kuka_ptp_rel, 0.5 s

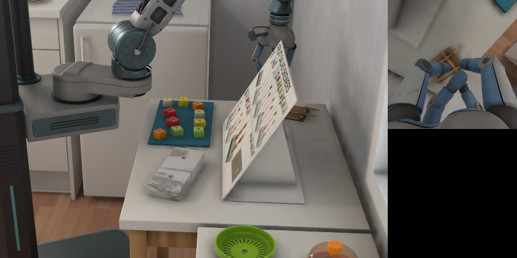R joints 37 -33 30 83 2 68 -61, 626 -131 121, -3 -1 -100, 57 82 -3, 17, tips 0 -18 158, 31 0 158, 0 18 157, 20 0 129. Torso joints 543. Base. Camera -301 -1711 810, 35 83 -43, 92 -38 2

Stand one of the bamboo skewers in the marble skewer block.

PTP_REL {A1 -5.84, A2 9.45, A3 16.96, A4 -15.33, A5 -4.35, A6 -0.71, A7 8.13}
GRIP(17.0)
SET_ring({ring_x 2.2, ring_y 0.0, ring_z -8.7})
